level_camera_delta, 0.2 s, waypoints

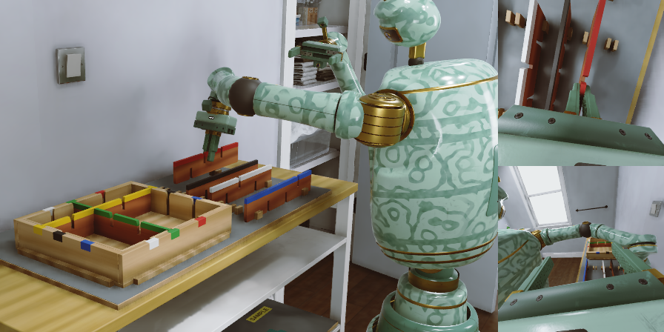R 180 181 1821, -40 7 -91, -91 -10 40, 110. L -102 453 1720, -18 94 -27, -83 0 55, 7. Base. Camera 556, 1 27 96, 100 -3 0

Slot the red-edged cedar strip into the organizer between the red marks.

R500500500 L490470490499500500493 B500500500
